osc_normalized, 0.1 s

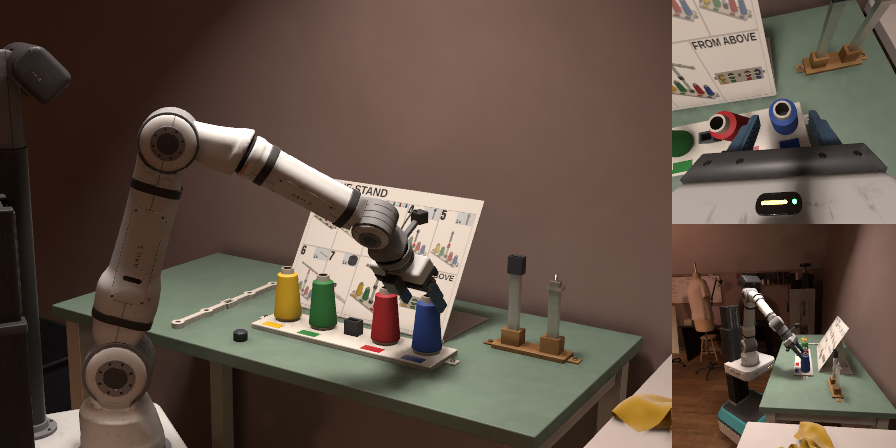R 608 -83 117, 59 26 -77, 40 -91 0, 70. Base. Camera -238 -1540 655, 41 89 -23, 91 -42 1

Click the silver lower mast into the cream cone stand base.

[0.096, -0.025, 0.080, 0.000, -0.002, 0.027, 0.20, 0.000, 0.000, 0.000]
